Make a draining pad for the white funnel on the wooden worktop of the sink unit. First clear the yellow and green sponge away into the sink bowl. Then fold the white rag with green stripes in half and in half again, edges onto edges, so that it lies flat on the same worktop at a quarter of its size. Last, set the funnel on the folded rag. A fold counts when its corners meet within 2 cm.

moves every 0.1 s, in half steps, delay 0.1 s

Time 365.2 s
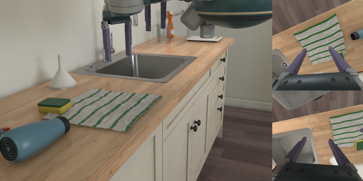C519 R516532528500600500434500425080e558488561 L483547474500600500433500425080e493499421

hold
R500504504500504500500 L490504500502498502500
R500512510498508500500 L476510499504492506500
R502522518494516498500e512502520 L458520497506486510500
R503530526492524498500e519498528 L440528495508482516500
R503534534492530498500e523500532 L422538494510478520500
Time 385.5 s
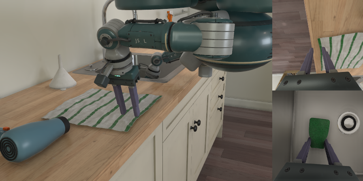C519 R502630592470594515545500589043e570554567 L492577431512595527408501540030e536521395

R500500498500500500533
hold
hold
hold
hold
hold
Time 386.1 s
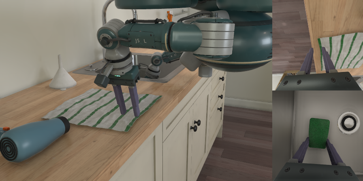C519 R502630591470594515545500589059e570554567 L492577431512595527408501540030e536521395

hold
hold
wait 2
L500498500
R500492500e500492500 L500492500e500492500
R500480500e500480500 L500480500e500480500
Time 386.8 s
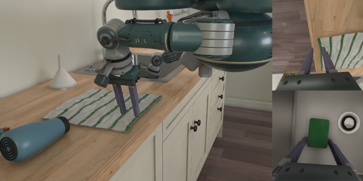C519 R502630591470594515545500589076e570554567 L492577431512595527408501540030e536521395

R500466502e500466500 L500466500e500466500
R500454502e502458502 L500454500e500458500
R500444500e506452508 L500446500e500452500
R500448500e504452506 L500448500e500454500
R500454500e502454504 L500454500e500456500
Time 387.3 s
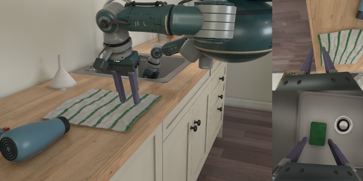C519 R502619592470594515545500589076e571546567 L492567431512595527408500540030e536513395

R500460500e500458500 L500460500e500460500
R500462498e500460498 L500462500e500460500
R500460500e500460498 L500460500e500458500
R500460498e500460500 L500458500e500458500
R500460500e502460500 L500460500e500460500
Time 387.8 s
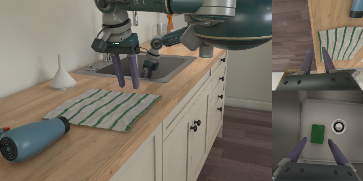C519 R502609592470594515545500589076e571535568 L492556431512596527408501540030e536502395

R500458500e502458500 L500460500e500460500
R500458500e502458500 L500458500e500458500
R500460500e500458498 L500460500e500458500
R500460500e500458498 L500460500e500458500
R500460500e500458498 L500460500e500458500
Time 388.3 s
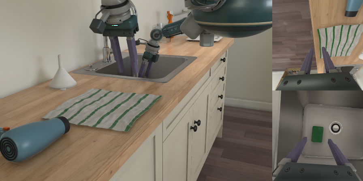C519 R502598592470594515545500589076e571523568 L492545431512595527408501540030e536490395

R500460500e500458500 L500458500e500458500
R500460500e500460500 L500460500e500460500
R500464500e498462496 L500466500e500462500
R502476500e496468490 L500476500e500466500
hold
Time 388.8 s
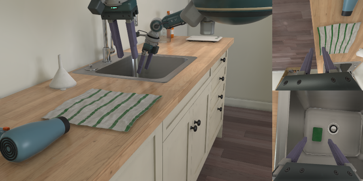C519 R502589592470594515545500589076e571515568 L492536431512596527408501540030e536482395

R500498500
hold
hold
hold
R500496500 L500500500
R500480500 L500506500
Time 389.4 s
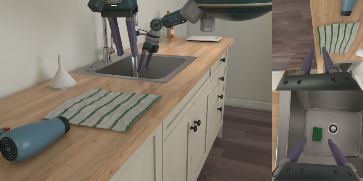C519 R502588592470594515545500589076e570512567 L492536431512596527408501540030e536479395

R500460498 L500510500
R502434492 L500516500
R504422478500502500492 L498518500
R509438450492512498500 L500524500
R514466422484526494484 L500526500
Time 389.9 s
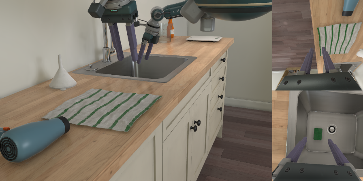C519 R503574587470594515547501588073e576508574 L492540431513595527408501540030e536480395

R518488400478532492500 L500530500500500502500
R518498388478534492488 L498534500
R519502382476534493500 L500538500
R519504382476534493492 L500540500
R519504382478534492500 L500544500
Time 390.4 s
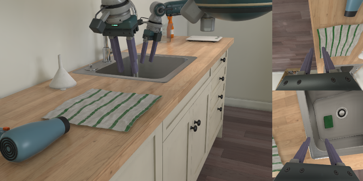C519 R507573563478597505569512572048e575510572 L492548431512595527409500540030e536481395

R518504384478534492491 L498546500498500502500
R518504386478534492500 L498546500
R518506390476534493494 L500546502
R516508398476534493500 L500546500e490518500
R514508408478534492500 L500546500500500502500e492516500
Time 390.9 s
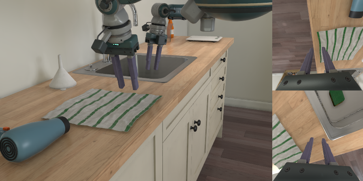C519 R512574534483598492587518546030e572516565 L492559431511596526409500540030e533483395

R512510420478534492500 L498544500e490510500
R510510428478534492500 L500546500e488508500
R509512436478534492500e500518486 L500544500498500502500e486512502
R507512442478534492500e508522480 L500542500
R507512444478534492500 L498540500
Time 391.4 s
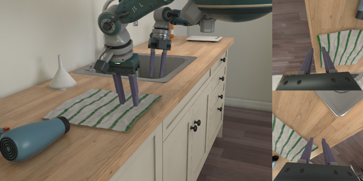C519 R515577516485597478597518515030e571522559 L492571431510596526409499540030e530486396

R507514444476534493500 L498538500500500502500
R507516446478534494500 L498534500
R507514448478534494500 L500530500498498502500
R507514450478534494500 L498526500498498502500
R505514450478532492500 L500522502
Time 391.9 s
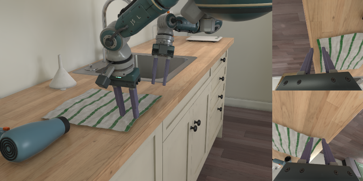C519 R516580502482592464598512483030e574529553 L491579431509596525408498540030e526488397

R505514456482528494500 L500518500500500502500e496510502
R503512462484524494500 L500516500e502510500
R503508472488518496500 L500512500500500502500
R502504482492512498500 L498508500
R500502490496506500500
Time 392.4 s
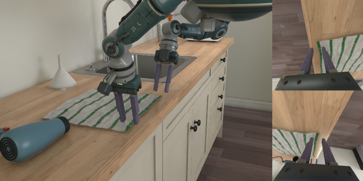C519 R517583493478587456592504462030e578534547 L491584432507596525408497540030e525490397

hold
hold
hold
R498506500 L500506502
R494518498 L500518504
R494526496 L500524504
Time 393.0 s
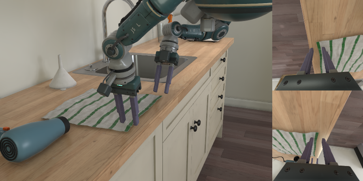C519 R517584492478587455592503461030e579535547 L491585432507596525408497540030e524490397

R498524498 L500522502
R500520500 L500516500
R500514502 L500512500
R500510500 L500508500
R500510500 L500506500
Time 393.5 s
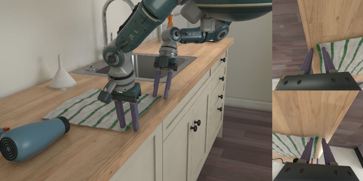C519 R516589492477587455592504461030e579535545 L491589432507596525408497540030e521492398

R500510502500500500493 L500504500498498500493
R500508502 L498504500
R498506502500500500485 L498504500500500500485
R496506504 L496504502
R494506504502502500479 L496504502500500500481
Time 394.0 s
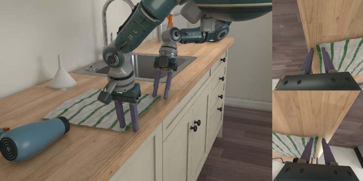C519 R516589492477586455592504461026e579535545 L490589433507596525408496539024e521492399

R500506502 L500504500
R504506502502500498494 L502504500498500500494
R502506504500500498495 L500504500498500500495
hold
R502506504 L502506500
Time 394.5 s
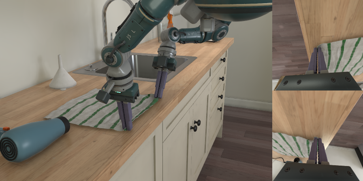C519 R515589492476586455592504460003e578535545 L489589433506597525408496539002e520492399

R502506504502500498500
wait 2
R502502504504500492500 L500498502500500498500
R502496504506500484500 L500492502500500496500
R504486504510498478500 L504482504498500494500
R512478504509498476500 L512474506498500494500
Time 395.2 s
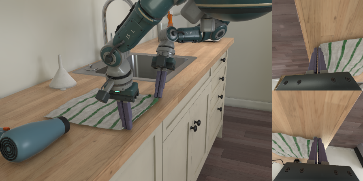C519 R515588492481588456592500460003e576534544 L489589433508597525408497539002e519492399

R534478507507498476500 L534474511
R556480513503498476500 L558480513
R570482514504498478500 L572484516
R572482516504498478500 L572484516e548484487
R572484516498498478500 L572484516504500498500e548486489
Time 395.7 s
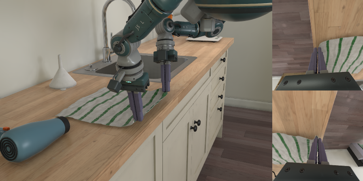C519 R524583495499592461591484462002e573532545 L499583436510597524408500539002e526488397

R574484516493500476500 L574484516508500496500e552488491
R572486514491500474500e518508514 L572484516510500494500e544480495
R568486513491500476500e528508519 L568486515510500496500e538476497
R556490511492500480500 L556490511508500496500e534486499
R540492509494500486500 L540492509506500496500e530494499
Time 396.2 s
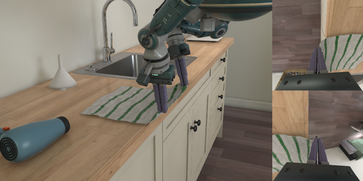C519 R542579498517589457586465463002e580534551 L517579440512595529408500539002e538483395

R520494506 L520496506
L508498502
hold
hold
hold
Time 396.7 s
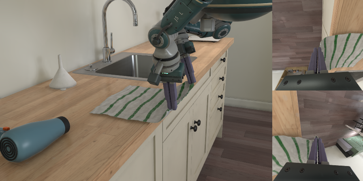C519 R547578500522586455584459464002e583534553 L522578441514594531408501539002e542482395

hold
R490490502502500502500 L490490504
R478478508506500504500 L478478510500500498500e496504500
R464462513508498508500 L464462517498502496500e484502500
R456452517512498510500 L452452521496502494500e468504503
R446446521514498512500 L444446523496502492500
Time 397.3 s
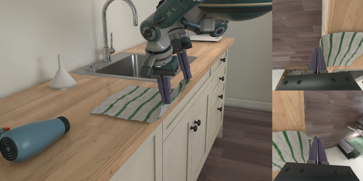C519 R543573501520589458586464463002e579532553 L517573443516594530408502540002e541483395

R441444525514500512500e446452513 L439444527496502494500
R437446527510500512500e448446515 L435444529494502498500
R433452529506500510500e454442515 L431450531490500502500
R429462530504500510500e458442511 L427460532490500504500
R425472534506500512500 L423472534490500504500
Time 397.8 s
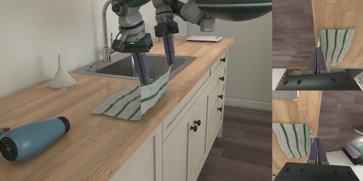C519 R527560508511594467589476461002e567521555 L501559450518595524409507541002e527483396

R431488531506500512500 L429488532
R439498525504500512500 L439500527498500502500
R454506519 L456506519
R468506513502500506500 L468506513
R484504508 L484504506
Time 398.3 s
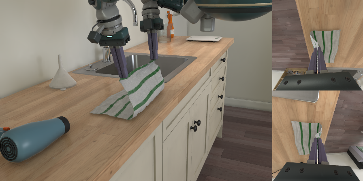C519 R513558514504595470590484460002e561512554 L486557457517596521409507541002e512485403

hold
R500500500500502502500 L500500500
hold
hold
hold
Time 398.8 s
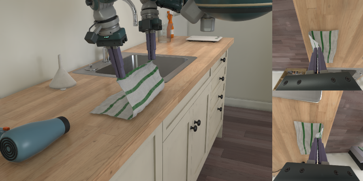C519 R511558515502596471590486460002e560511554 L485558457517596521409507541002e510485404

hold
hold
hold
hold
hold
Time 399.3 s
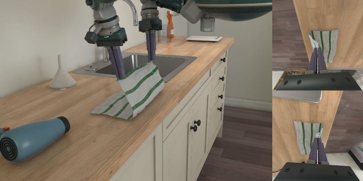C519 R511558515502596471590486459002e560511554 L485558457516596521409507541002e510485404

hold
R490502504504498506500 L490500504498500494500
R478508510506498512500 L478504508496500488500
R462528517508500514500 L462524515494500490500
R454550521506500514500 L454548519496500494500
R452562521504500514500 L450562521
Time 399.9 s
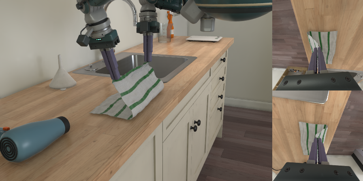C519 R506562517495597475591494459002e560511554 L480561459522596518409513540002e504486408

R454564521502500514500 L452566521
R458562519498500514500 L456566519
R462560515496500516500 L458564517
R466554515494500516500 L464558515
R470548513496500518500 L468550513
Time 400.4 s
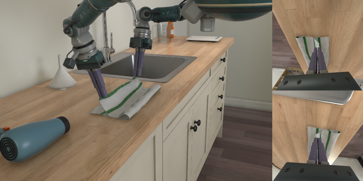C519 R495578522483595473591505460002e559515548 L468578464523596518410514540002e491492423

R474540511502500520500 L474544511
R480534508506500520500 L478538508
R484524506506500516500 L484528506
R488518504504500512500 L488518504
R494508502504500508500 L494510502
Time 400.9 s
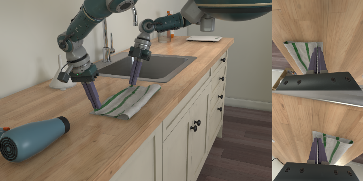C519 R490586524471592476590518460002e562518547 L464586466523596518410514540002e488497430

R498504500
hold
hold
hold
L496500502
R500500500500500500522 L492500504500500500522
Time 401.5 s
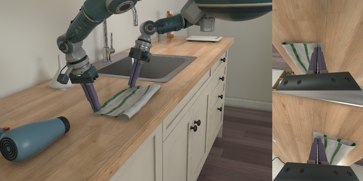C519 R490587524468592477590521461002e562519548 L463587466523596518409514540002e488498431

hold
hold
hold
hold
hold
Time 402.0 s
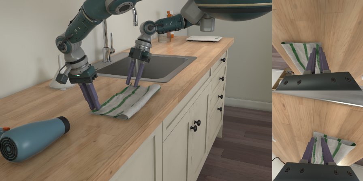C519 R490587524468592477590521461024e562519548 L462587467523596518409514540019e487498432

hold
hold
L496500500
R494500508500500504500 L486500498502500506500
R486498516502500508500 L474502497506500512500
R479498524504502512500 L464498497506498516500
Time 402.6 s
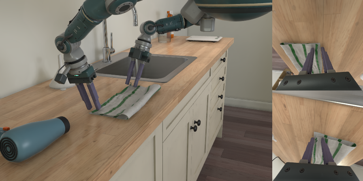C519 R489587525467592477589522461024e562519548 L460587467520596519409511540024e487498432

R473496527506502514500 L458488497506492518500e502486488
R471486529506500514500 L472470499502478512500
R477472527506500512500 L492458496498466502503
R497456524 L508464496494460496500
R520446520502500498500 L514480496494460494504
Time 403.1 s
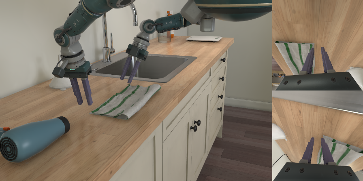C519 R483583531458589482586533461024e563519550 L454581466508597523403502525024e489494428

R546452521500500490500 L520492494494460494500
R565466523500502484500 L522496492494460496500
R575474524502502482500 L526498489494460496500
R577476526502500482500 L524498489494460494504
R577474526500500482500 L524498489494460494500
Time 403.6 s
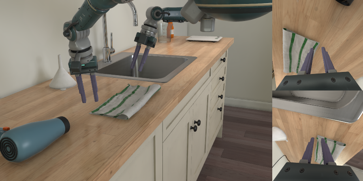C519 R497573537466592483588525461024e570518562 L459579464505598520401507490031e492491422

R577474526500502482500 L524498489494460494500
R577476526500502482500 L526498489494460494500
R577476526500500482500 L526498489494460494503
R577474526500500482500 L526498489492460494500
R573474524502500482500 L524498489492460496500
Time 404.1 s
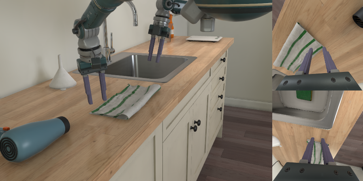C519 R517565545480597484591512460024e581515573 L466579461503599515412510454035e495490417

R566478523502500484500 L522498492494460496500
R560480519500500486500 L522498492494460496504
R550484517500500488500 L520500492494460494500
R540486513500502490500 L520502492494460494500
R528490509500500492500 L520504490494460494500
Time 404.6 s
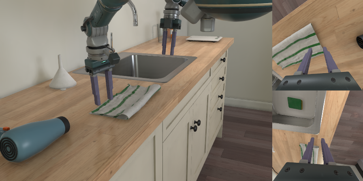C519 R530561549490598485592503460024e587513578 L471579459502599511430509429039e497489414

R520492508500500494500 L520508490494460496500
R510496504 L514516494494464496500
L508522498496470496500
L504520498498480498500
L502514498498486498500
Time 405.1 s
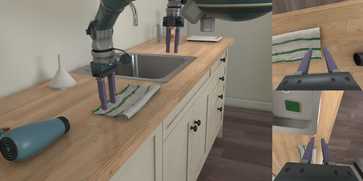C519 R534560550493599485591500460024e589512579 L474582457503600507455508411039e497490415

hold
hold
hold
L500502500
L498512500500504500500
L496524498500508500500
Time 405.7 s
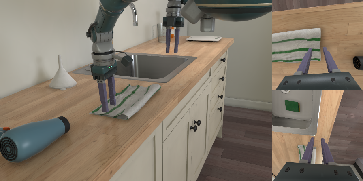C519 R534560550493599485591500460024e589512579 L474583457503600507459507409039e496490416

L498528498
L500524500
L500516500
L500510500
L500508500
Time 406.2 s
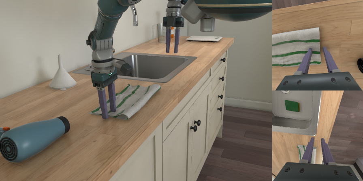C519 R534560550493599485591500460024e589512579 L474589457503600507456507411039e495492418

L500506500498500500491
L500504502
L502504504500500500481
L502504506
L504504510502502500477
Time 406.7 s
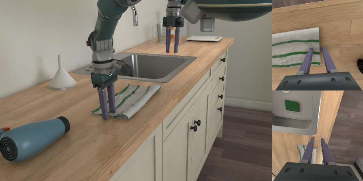C519 R534560550493599485591500460024e589512579 L474590457503600505456506410028e494493419

L506502512
L506504508502500500493
L504504504500500500495
L504504504
hold
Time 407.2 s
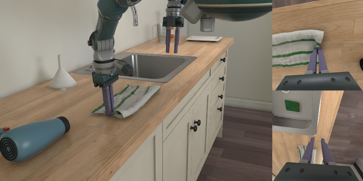C519 R534560550493599485591500460024e589512579 L475590459503600506455507411005e494493419

hold
hold
L504486508498500500490
L510470516494500502500
L513446528492500502500
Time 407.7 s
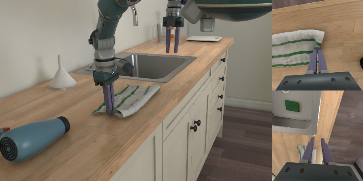C519 R534560550493599485591500460024e589512579 L475588460503600505455506411004e494493419

L517432538492500504500
L521424550494500502500
L525424559496500502500
L529430567496500500500
L532436573494500502500
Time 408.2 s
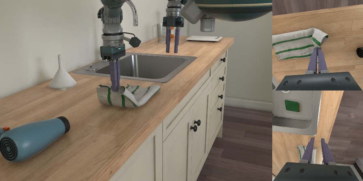C519 R534560550493599485591500460024e589512579 L480571471500600500455500411004e493490420

L534448579492500502500
L536460581490500502500
L536480579e468500593
L532496573498500502500e478500584
L525506555
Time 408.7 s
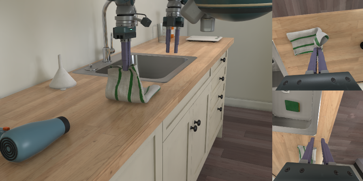C519 R534560550493599485591500460024e589512579 L489561491498600493455493411004e484490438

L517508536
L508506518
hold
hold
hold
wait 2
